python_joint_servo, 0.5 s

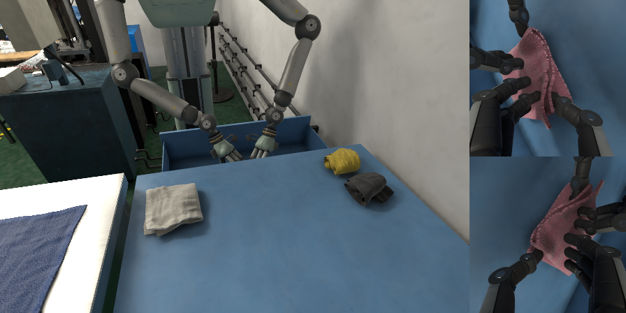R joints 23 5 -80 64 0 -36 44, 442 138 691, 43 38 -82, 62 53 57, 31, tips 0 -16 145, 23 32 147, 0 33 146, -23 32 147. L joints 39 50 -105 82 4 -8 61, 449 241 689, 43 -38 -82, -61 55 -57, 8, tips 0 10 144, 23 -33 146, 0 -16 148, -23 -32 146. Torso joints 862. Base. Camera 1197 2 1378, -77 14 -62, 20 98 -2
right.servo_j([0.395, 0.095, -1.396, 1.123, -0.002, -0.629, 0.770])
right.gripper.move(0.031)
right.move_thumb(0.000, -0.016, 0.145)
right.move_index(0.023, 0.032, 0.147)
right.move_middle(0.000, 0.033, 0.146)
right.move_ring(-0.023, 0.032, 0.147)
left.servo_j([0.680, 0.874, -1.840, 1.424, 0.073, -0.148, 1.073])
left.gripper.move(0.008)
left.move_thumb(0.000, 0.010, 0.144)
left.move_index(0.023, -0.033, 0.146)
left.move_middle(0.000, -0.016, 0.148)
left.move_ring(-0.023, -0.032, 0.146)
torso.move(0.862)
base.move(0.000, 0.000, 0.000)

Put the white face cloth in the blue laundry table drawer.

right.move_index(0.023, 0.033, 0.147)
right.move_ring(-0.023, 0.033, 0.147)
left.gripper.move(0.023)
left.move_thumb(0.000, 0.013, 0.145)
left.move_index(0.023, -0.033, 0.147)
left.move_middle(0.000, -0.030, 0.147)
left.move_ring(-0.023, -0.033, 0.146)
